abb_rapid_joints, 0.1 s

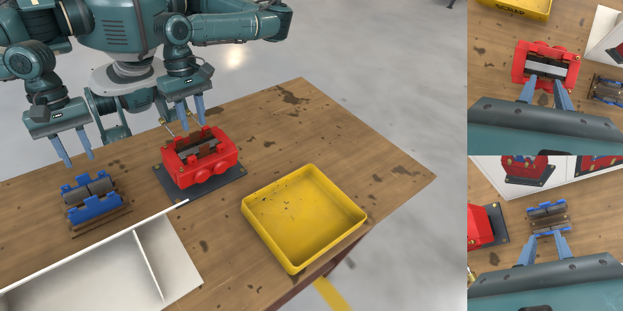R joints 92 71 -83 132 -102 86 62, 406 -263 998, 36 0 -93, -1 -100 -1, 35. L joints 93 15 -81 103 -104 98 86, 448 -3 1022, 33 2 -94, 1 -100 -1, 34. Torso joints 377. Base. Camera 911 -232 1480, -53 41 -74, 55 83 7
T_ROB_R: MoveAbsJ [91.7,70.6,-82.8,131.6,-101.9,85.9,61.7], vmax, fine, tool0;
T_ROB_R: g_MoveTo 34.5;
T_ROB_L: MoveAbsJ [93.4,15.0,-81.4,103.2,-104.0,98.4,86.3], vmax, fine, tool0;
T_ROB_L: g_MoveTo 34.5;
Set_torso [377.1];
Set_base [0.0,0.0,0.0];

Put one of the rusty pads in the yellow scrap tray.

T_ROB_R: MoveAbsJ [89.2,72.5,-84.1,131.0,-104.7,83.3,59.7], vmax, fine, tool0;
T_ROB_L: MoveAbsJ [93.1,14.9,-81.6,103.4,-104.3,98.2,86.5], vmax, fine, tool0;
Set_base [-0.1,0.0,0.0];
